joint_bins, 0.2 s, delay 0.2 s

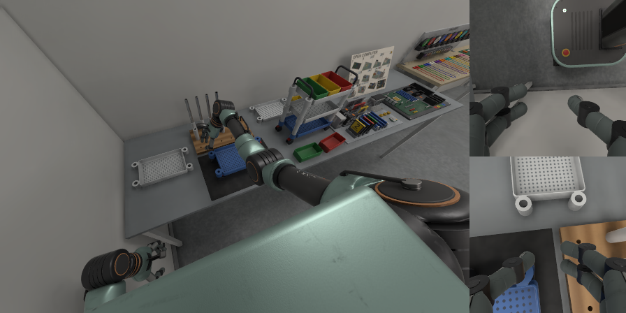R joints 44 -6 49 22 -86 7, 657 -82 125, 11 44 -89, 99 -7 8, 28, tips 0 -23 145, 12 22 147, -12 22 146. L joints -35 8 134 16 -95 1, 237 218 63, 3 -16 -99, -99 10 -5, 46, tips 0 32 146, 12 -31 147, -12 -31 147. Torso joints 756. Base. Head -22 55. Camera 120 -27 755, 53 -21 -82, -37 -93 0

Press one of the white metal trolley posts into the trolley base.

111 136 141 159 157 133 60 128 128 128 128 128 128 128 128 128 128 128 128 128 128 128 92 128 128 128 128 128 128 128 128 128 128 128 128 128 128 128
